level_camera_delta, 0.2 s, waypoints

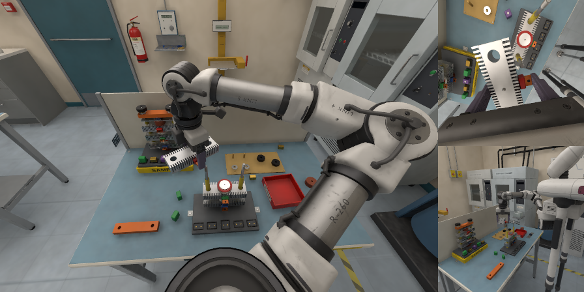R -75 356 333, 0 100 1, 57 1 -82, 81. Base. Camera 645, 0 69 72, 100 0 0

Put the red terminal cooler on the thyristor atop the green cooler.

R556479483500536500487 B500500500
